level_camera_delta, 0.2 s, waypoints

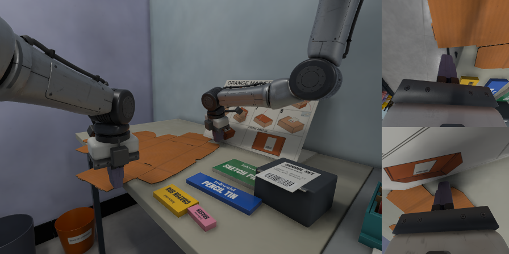R 117 228 780, 17 95 27, 48 16 -86, 0. L -171 224 410, -5 100 5, 79 0 61, 0. Base. Camera 260, 0 23 97, 100 -1 0

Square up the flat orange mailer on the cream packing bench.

R525503496500498500501 L502536499500500499500 B500500500
